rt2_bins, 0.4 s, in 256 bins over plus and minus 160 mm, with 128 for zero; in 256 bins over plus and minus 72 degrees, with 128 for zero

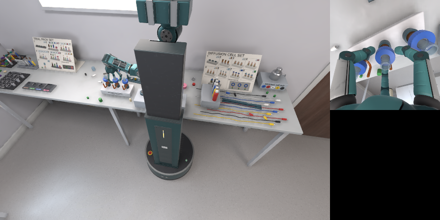R 195 490 125, 0 -1 -100, -81 -59 1, 53, tips 0 -35 153, 30 17 153, -30 17 153. Base. Camera -699 -157 986, 60 16 -79, 21 -98 -3

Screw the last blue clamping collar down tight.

0 128 129 128 129 128 175 164 128 128 128 128 128 128 128 128 128 128 128 128
